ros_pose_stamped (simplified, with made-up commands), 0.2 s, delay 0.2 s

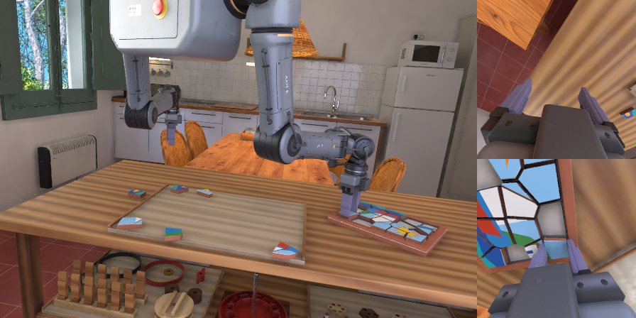R 449 -324 43, -1 0 -100, -100 6 1, 42. L 389 495 133, 0 0 -100, -57 -82 0, 94. Base. Camera -558 -682 423, 75 62 -23, 65 -76 7
right_pose: {position: {x: 0.4495, y: -0.3237, z: 0.0426}, orientation: {x: 0.684, y: -0.729, z: -0.002, w: 0.001}}
right_gripper: {position: 0.0416}
left_pose: {position: {x: 0.3890, y: 0.4948, z: 0.1328}, orientation: {x: 0.955, y: -0.296, z: 0.000, w: 0.002}}
left_gripper: {position: 0.0940}
base: {forward: 0.0000, left: 0.0000, turn_left: 0.000}

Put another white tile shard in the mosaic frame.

right_pose: {position: {x: 0.4497, y: -0.3238, z: 0.0428}, orientation: {x: 0.684, y: -0.729, z: -0.001, w: 0.001}}
right_gripper: {position: 0.0566}
left_pose: {position: {x: 0.3889, y: 0.4947, z: 0.1328}, orientation: {x: 0.955, y: -0.296, z: 0.000, w: 0.002}}
